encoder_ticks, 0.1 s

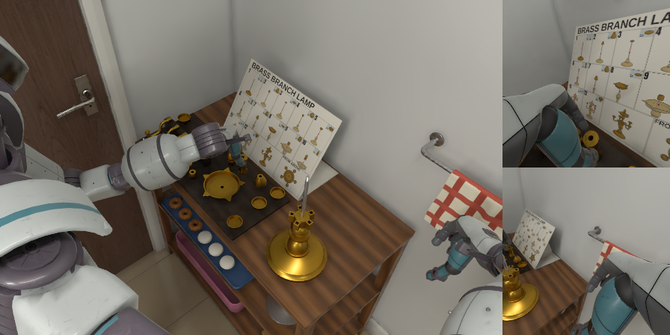R joints 89 77 -80 86 120 -57 -23, 666 -505 324, -15 32 -94, 90 44 1, 43, tips 21 15 153, 22 101 155, 9 55 93. L joints 28 16 -27 108 -17 -91 87, 684 164 93, 31 -15 -94, -55 -83 -4, 23, tips 22 -28 153, 22 -88 155, 9 -54 93. Torso joints 539. Base. Camera 61 -608 1117, 44 51 -74, 76 -65 0
3057,2929,1140,3023,3416,1400,1789,43,21,15,153,22,101,155,9,55,93,2369,2232,1740,3278,1858,1007,3041,23,22,-28,153,22,-88,155,9,-54,93,539,0,0,2048

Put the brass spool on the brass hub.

3056,2928,1139,3022,3416,1401,1789,42,22,15,153,22,102,155,9,55,92,2366,2232,1733,3256,1854,1029,3055,23,22,-28,153,22,-89,155,9,-54,93,539,0,0,2048
